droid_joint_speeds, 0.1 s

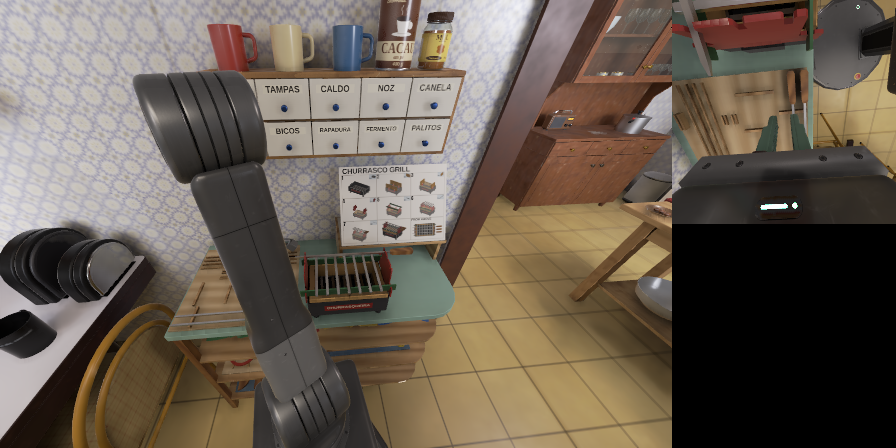R joints -22 27 109 -1 44 -59, 425 71 166, 0 -1 -100, -99 15 -1, 18. Torso joints 494. Base. Camera -85 -20 749, 77 -18 -61, -23 -97 0

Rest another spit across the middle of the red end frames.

[-0.48, 0.41, -0.02, -0.01, -0.38, 0.48, 0.84, 0.000, 0.000, 0.000, 0.00]
